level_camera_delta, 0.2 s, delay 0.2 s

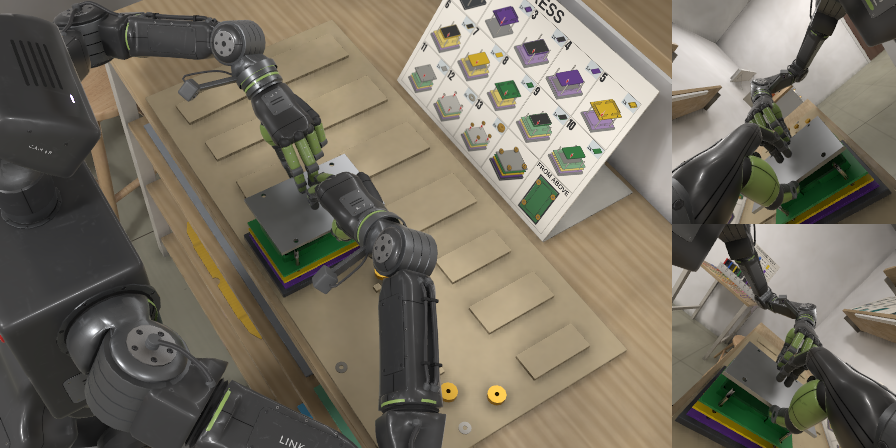R -17 1063 776, -19 89 42, -47 -46 76, 33, tips 15 21 125, 24 69 126, 6 70 126, -10 40 66, -22 39 59. L -60 1064 848, 29 89 -35, -45 45 77, 33, tips 15 -21 125, 24 -69 126, 6 -70 126, -10 -40 66, -21 -39 60. Base. Camera 1191, 0 81 58, 100 0 0

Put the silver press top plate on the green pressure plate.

R494504504502499501484t504531491i500500500m500500500r499500500l500500500 L501503493498501499485t503469491i500500500m500500500l500500500 B500500500
